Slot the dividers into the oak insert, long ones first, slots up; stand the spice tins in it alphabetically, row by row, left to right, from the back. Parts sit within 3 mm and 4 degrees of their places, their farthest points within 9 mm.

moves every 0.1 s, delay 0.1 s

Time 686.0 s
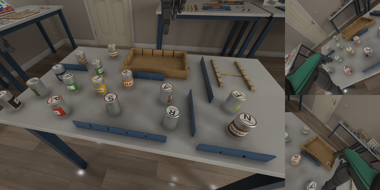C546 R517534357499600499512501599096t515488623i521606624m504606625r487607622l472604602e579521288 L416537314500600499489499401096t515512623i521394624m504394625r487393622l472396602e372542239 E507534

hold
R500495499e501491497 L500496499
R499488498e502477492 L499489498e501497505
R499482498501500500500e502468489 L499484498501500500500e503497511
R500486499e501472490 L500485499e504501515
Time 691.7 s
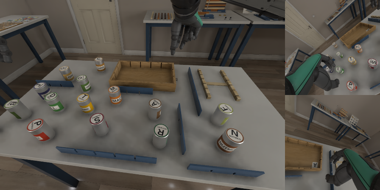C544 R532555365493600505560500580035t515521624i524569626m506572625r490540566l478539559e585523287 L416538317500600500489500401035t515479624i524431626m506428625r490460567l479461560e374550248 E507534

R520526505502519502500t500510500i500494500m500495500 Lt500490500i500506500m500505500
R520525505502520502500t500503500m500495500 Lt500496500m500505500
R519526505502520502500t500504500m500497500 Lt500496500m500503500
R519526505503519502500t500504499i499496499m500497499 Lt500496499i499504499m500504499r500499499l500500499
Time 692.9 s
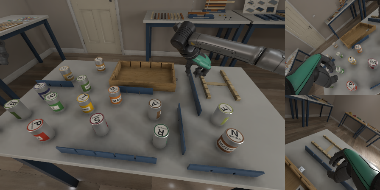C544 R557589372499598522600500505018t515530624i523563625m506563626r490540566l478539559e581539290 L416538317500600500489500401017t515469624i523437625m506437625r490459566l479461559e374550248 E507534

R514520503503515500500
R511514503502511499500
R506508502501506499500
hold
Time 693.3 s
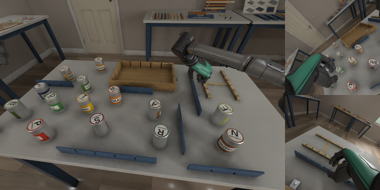C544 R562595374503597525599500488018t515530624i523563625m506563626r490540566l478539559e578542291 L416538317500600500489500401017t515469624i523437625m506437625r490459566l479461559e374550248 E507534

hold
hold
R500499499
R500500499
R501507499
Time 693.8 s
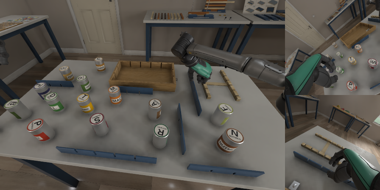C544 R562595374503597525599500488018t515530624i523563625m506563626r490540566l478539559e578542291 L416538317500600500489500401017t515469624i523437625m506437625r490459566l479461559e374550248 E507534

R501517499500501501500
R501522499
R500520500
R500512500
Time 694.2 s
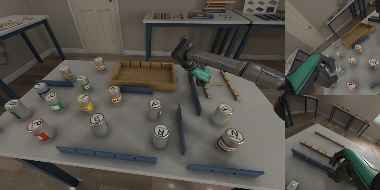C544 R562602373503597525599500487018t515530624i523563625m506563626r490540566l478539559e577546291 L416538317500600500489500401017t515469624i523437625m506437625r490459566l479461559e374550248 E507534

hold
hold
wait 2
Rt500502500m500498500
Rt500505500i500496501m500495500
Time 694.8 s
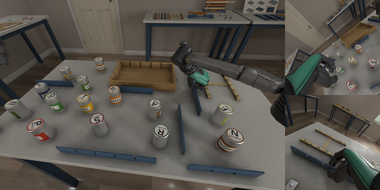C544 R562605373503597525599500487018t515531624i523563625m506563626r490540566l478539559e577547291 L416538317500600500489500401017t515469624i523437625m506437625r490459566l479461559e374550248 E507534

Rm500495500
Rt500505500i500495500m500494500
Rt500505500i500493500m500494500
Ri500494500m500494500
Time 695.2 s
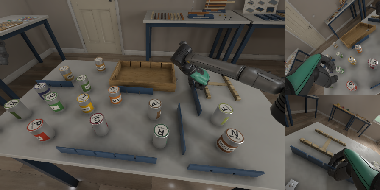C544 R562604373503597525599500487005t515537625i524558626m506556626r490540566l478539559e577546291 L416538317500600500489500401017t515469624i523437625m506437625r490459566l479461559e374550248 E507534

Rt500505500i500493500m500494500
Rt500503499i500498499m500498499
Rt500508497i499497498m500497497r500500498l501500498
Rt501510496i499497497m500496497r500500497
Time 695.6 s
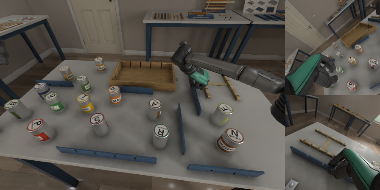C544 R562604373503597525599500487002t515536625i523553626m506554626r490540566l478539559e577546291 L416538317500600500489500401017t515469624i523437625m506437625r490459566l479461559e374550248 E507534

Rm500497498r500500497l501500497
Rr500500497
Rr500500497l501500498
Rt501508498i499496499r500500497l500500498
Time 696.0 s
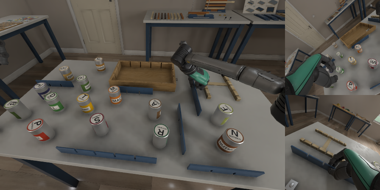C544 R562605373503597525599500487001t515538624i524555625m506554625r490540562l479540556e577547291 L416538317500600500489500401017t515469624i523437625m506437625r490459566l479461559e374550248 E507534

hold
R500499500t501509497i499495498m499495498r500500497l500500498
R500492500t501514494i498492497m499493496r500501497l500501498
R500483500500499500500t502517493i498491497m499491496l500501498
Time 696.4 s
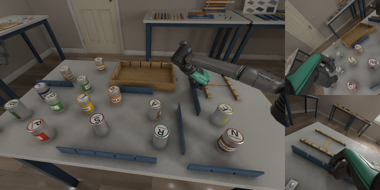C544 R562603373503597525599500487001t515539624i524554625m506554625r490540559l479540553e577546291 L416538317500600500489500401017t515469624i523437625m506437625r490459566l479461559e374550248 E507534

R497473501500497500500t502518493i498491497l500501498
R493467502500495500500r500501499
R485472504500490500500i498491496r500501499l500501499
R478483507500484500500
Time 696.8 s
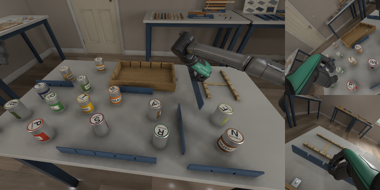C544 R559592375501597525600500496000t515539624i524554626m506553625r490541557l478541551e578540291 L416538317500600500489500401017t515469624i523437625m506437625r490459566l479461559e374550248 E507534

R475493509500481500500r500501499
R474497509500480500500
R473499509500480500500
R473499509500480500500
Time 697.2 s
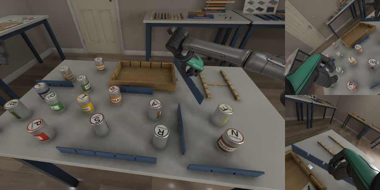C544 R547590378494597523597500525000t515539624i524554625m506553625r490542556l478542551e577539292 L416538317500600499489500401017t515469624i523437625m506437625r490459566l479461559e374550248 E507534

R473499509501480500500
R473499509501480500500
R473499509500480500500
R473499510500481500500
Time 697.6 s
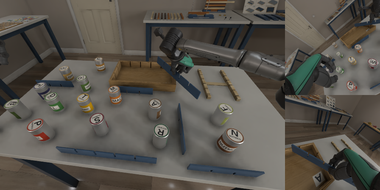C544 R536590382487597521585500552000t515539624i524554625m506553625r490542556l478542551e574539292 L416538317500600500489500401017t515469624i523437625m506437625r490459566l479461559e374550248 E507534

R473499510500481500500
R474499509500480500500
R473499509501480501500
R473499509501480501500
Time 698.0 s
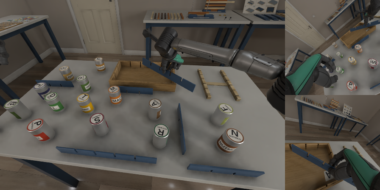C544 R524590386482597516567500574000t515539624i524554625m506553625r490542556l478542551e571539293 L416538317500600500489500401017t515469624i523437625m506437625r490459566l479461559e374550248 E507534

R473499509500480500500
R473499510500480500500
R473500510500481500500
R473500509500481500500
